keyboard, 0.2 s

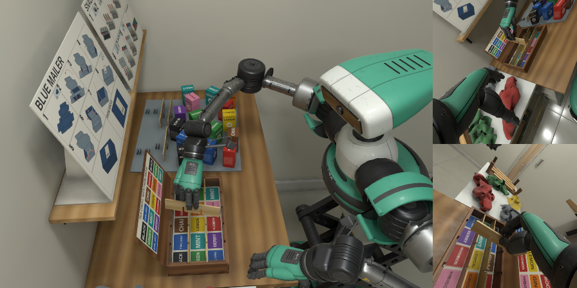R -76 870 686, -8 98 -17, -14 -18 -97, 0, tips 15 41 123, 24 53 125, 6 53 125, -10 43 56, -22 42 50. L 138 779 408, 0 100 0, 85 0 -53, 96, tips 15 12 123, 21 -106 124, 4 -106 125, -13 -107 122, -28 -104 102. Base. Camera 1026, -1 68 74, 100 1 0

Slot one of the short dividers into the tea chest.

R> d6 f16 s40 q7
